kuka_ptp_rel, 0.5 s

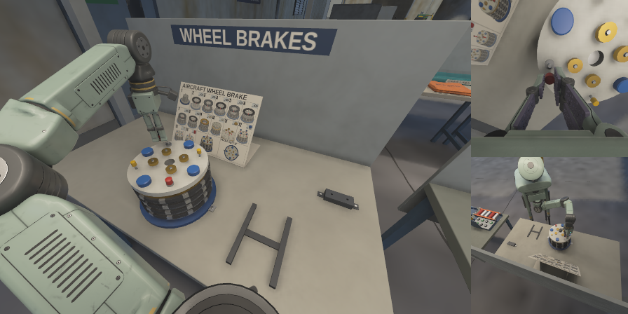R joints -60 113 78 76 70 107 65, 750 175 206, 0 1 -100, -100 -6 0, 16. Torso joints 620. Base. Head -8 40. Camera 240 -11 510, 76 -10 -64, -13 -99 0

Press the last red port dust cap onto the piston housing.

PTP_REL {A1 0.48, A2 -0.15, A3 0.08, A4 1.16, A5 -0.17, A6 -0.48, A7 -1.55}
GRIP(6.4)
